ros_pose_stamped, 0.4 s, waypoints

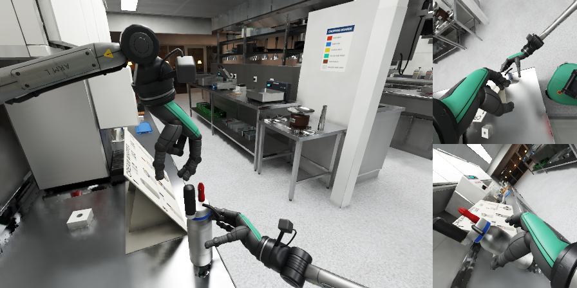R 506 170 115, -26 97 -3, 97 26 0, 96, tips 15 -12 123, 21 106 124, 4 106 125, -12 107 122, -28 102 104. L 404 207 335, -32 19 -93, -82 45 37, 39, tips 15 -20 125, 24 -74 126, 6 -74 125, -10 -41 66, -21 -39 59. Base. Camera 108 27 533, 88 28 -39, 29 -96 -1
right_pose: {position: {x: 0.5056, y: 0.1702, z: 0.1154}, orientation: {x: -0.437, y: -0.570, z: -0.425, w: 0.550}}
right_gripper: {position: 0.0960}
right_thumb: {thumb_x: 0.0151, thumb_y: -0.0121, thumb_z: 0.1230}
right_index: {index_x: 0.0212, index_y: 0.1057, index_z: 0.1242}
right_middle: {middle_x: 0.0036, middle_y: 0.1061, middle_z: 0.1253}
right_ring: {ring_x: -0.0124, ring_y: 0.1069, ring_z: 0.1216}
right_little: {little_x: -0.0276, little_y: 0.1020, little_z: 0.1035}
left_pose: {position: {x: 0.4044, y: 0.2073, z: 0.3345}, orientation: {x: 0.501, y: -0.845, z: -0.164, w: 0.092}}
left_gripper: {position: 0.0388}
left_thumb: {thumb_x: 0.0154, thumb_y: -0.0201, thumb_z: 0.1248}
left_index: {index_x: 0.0241, index_y: -0.0738, index_z: 0.1258}
left_middle: {middle_x: 0.0062, middle_y: -0.0739, middle_z: 0.1253}
left_ring: {ring_x: -0.0100, ring_y: -0.0406, ring_z: 0.0660}
left_little: {little_x: -0.0210, little_y: -0.0391, little_z: 0.0593}
base: {forward: 0.0000, left: 0.0000, turn_left: 0.000}

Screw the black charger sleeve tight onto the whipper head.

right_pose: {position: {x: 0.5211, y: 0.1128, z: 0.1182}, orientation: {x: -0.432, y: -0.573, z: -0.420, w: 0.555}}
right_thumb: {thumb_x: 0.0156, thumb_y: -0.0123, thumb_z: 0.1233}
right_index: {index_x: 0.0212, index_y: 0.1059, index_z: 0.1243}
right_middle: {middle_x: 0.0037, middle_y: 0.1063, middle_z: 0.1253}
right_ring: {ring_x: -0.0124, ring_y: 0.1064, ring_z: 0.1216}
right_little: {little_x: -0.0281, little_y: 0.1041, little_z: 0.1026}
left_pose: {position: {x: 0.4046, y: 0.2075, z: 0.3343}, orientation: {x: 0.497, y: -0.846, z: -0.164, w: 0.097}}
left_gripper: {position: 0.0393}
left_thumb: {thumb_x: 0.0153, thumb_y: -0.0202, thumb_z: 0.1248}
left_index: {index_x: 0.0241, index_y: -0.0731, index_z: 0.1257}
left_middle: {middle_x: 0.0067, middle_y: -0.0738, middle_z: 0.1254}
left_ring: {ring_x: -0.0100, ring_y: -0.0406, ring_z: 0.0658}
left_little: {little_x: -0.0215, little_y: -0.0392, little_z: 0.0589}
base: {forward: -0.0001, left: 0.0004, turn_left: -0.001}
